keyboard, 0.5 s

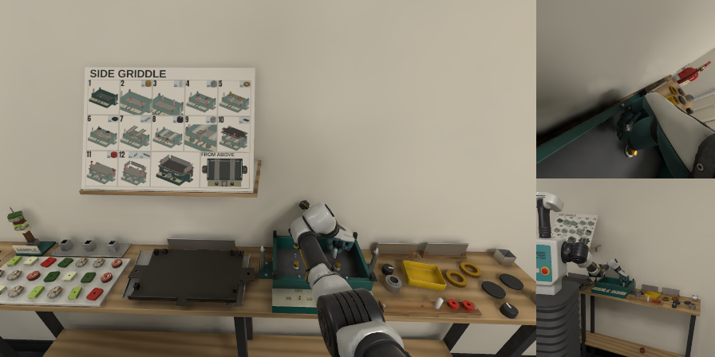R 236 627 612, 0 100 0, 88 0 47, 3, tips 15 37 124, 23 52 125, 6 58 124, -10 42 57, -22 41 52. Base. Head -13 28. Camera 681, 0 49 87, 100 0 0

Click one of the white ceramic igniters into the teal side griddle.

> f9 s2 x3 thumb 0 3 -1 index -1 -1 -1 middle 0 -1 -1 little -1 1 -1
